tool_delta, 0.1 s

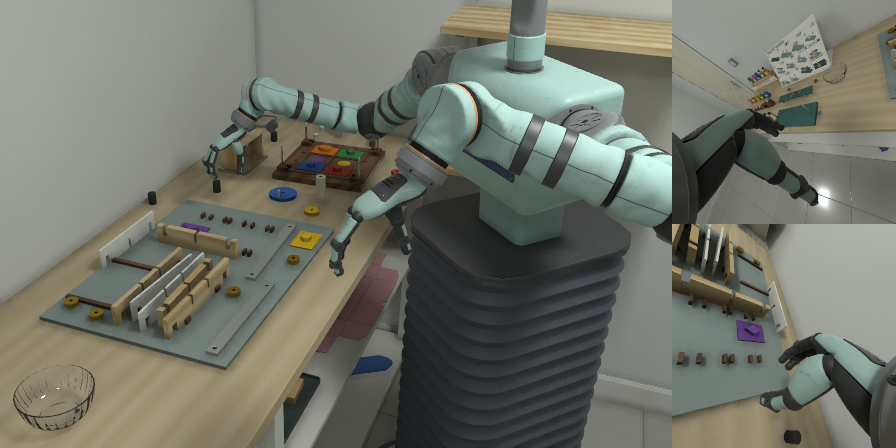R -249 715 1568, 0 100 0, -91 0 -41, 46, tips 13 10 105, 18 69 105, 3 69 105. L 54 466 776, 0 100 0, 91 0 42, 81, tips 13 10 103, 18 -89 104, 3 -90 105. Base. Camera 828, 1 48 88, 100 -2 0

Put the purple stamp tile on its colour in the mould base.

R528544500500500489501t500500500i500500500m500500500 L500500500500500500500 B500500500
